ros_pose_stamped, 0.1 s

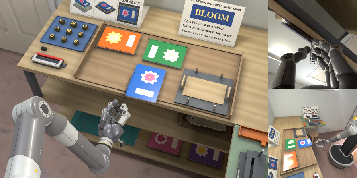R 737 -8 19, 100 2 0, -2 84 -55, 11, tips 0 -18 176, 30 8 178, 0 16 178, -30 8 178. Base. Camera -32 -344 1303, 56 19 -81, 32 -95 -1
pose: {position: {x: 0.7366, y: -0.0079, z: 0.0187}, orientation: {x: -0.210, y: 0.674, z: -0.196, w: 0.680}}
gripper: {position: 0.0114}
thumb: {thumb_x: 0.0000, thumb_y: -0.0184, thumb_z: 0.1762}
index: {index_x: 0.0303, index_y: 0.0083, index_z: 0.1782}
middle: {middle_x: 0.0000, middle_y: 0.0163, middle_z: 0.1779}
ring: {ring_x: -0.0303, ring_y: 0.0083, ring_z: 0.1783}
base: {forward: 0.0000, left: 0.0000, turn_left: 0.000}

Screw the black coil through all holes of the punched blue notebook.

pose: {position: {x: 0.7379, y: -0.0076, z: 0.0198}, orientation: {x: -0.052, y: 0.704, z: -0.032, w: 0.708}}
gripper: {position: 0.0000}
thumb: {thumb_x: 0.0000, thumb_y: -0.0076, thumb_z: 0.1726}
index: {index_x: 0.0303, index_y: 0.0070, index_z: 0.1761}
middle: {middle_x: 0.0000, middle_y: 0.0097, middle_z: 0.1763}
ring: {ring_x: -0.0303, ring_y: 0.0070, ring_z: 0.1763}
base: {forward: -0.0001, left: 0.0000, turn_left: 0.000}
